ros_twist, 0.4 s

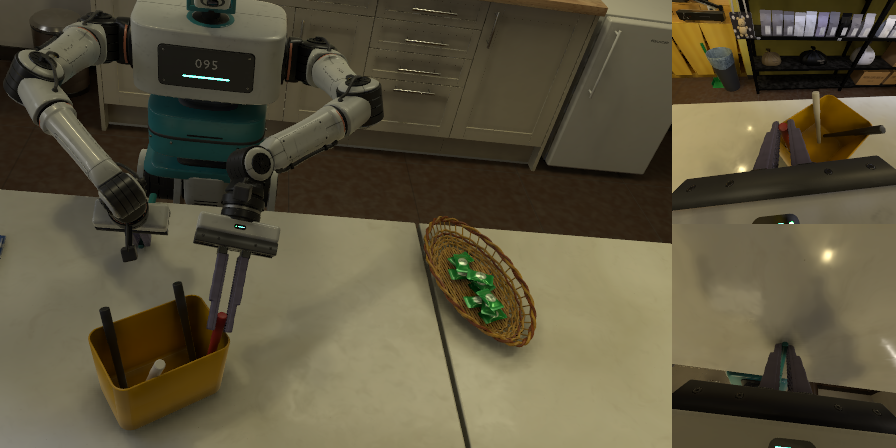R 436 -97 917, -53 0 -85, 0 -100 0, 11. L 768 81 1055, 77 -10 -63, 0 -99 16, 15. Camera 1456 103 1855, -76 14 -64, 6 99 15

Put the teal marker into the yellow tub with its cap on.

right_twist: {linear: {x: 0.001, y: 0.000, z: 0.010}, angular: {x: 0.00, y: 0.00, z: 0.00}}
right_gripper: {position: 0.009}
left_twist: {linear: {x: -0.006, y: 0.001, z: 0.006}, angular: {x: 0.00, y: 0.00, z: 0.00}}
left_gripper: {position: 0.027}
